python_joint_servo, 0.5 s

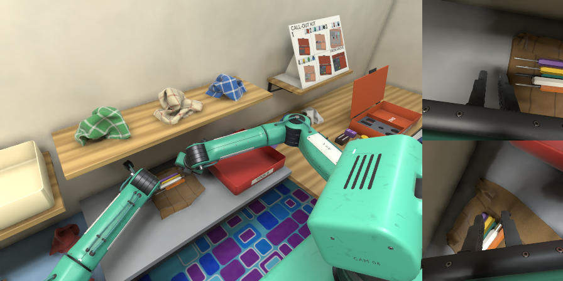R joints 91 21 -97 93 -126 76 -53, 713 -43 898, 59 -4 -81, -61 -67 -42, 27. L joints 75 38 -75 103 49 -80 61, 697 160 899, 58 -3 -81, -4 -100 0, 18. Torso joints 545. Base. Camera 65 281 1605, 64 -46 -61, -59 -81 -1
right.servo_j([1.594, 0.374, -1.694, 1.623, -2.191, 1.322, -0.926])
right.gripper.move(0.027)
left.servo_j([1.308, 0.668, -1.314, 1.802, 0.848, -1.389, 1.068])
left.gripper.move(0.018)
torso.move(0.545)
base.move(0.000, 0.000, 0.000)

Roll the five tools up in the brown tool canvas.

right.servo_j([1.632, 0.369, -1.756, 1.593, -2.175, 1.261, -1.232])
right.gripper.move(0.015)
left.servo_j([1.320, 0.588, -1.332, 1.711, 0.827, -1.367, 1.069])
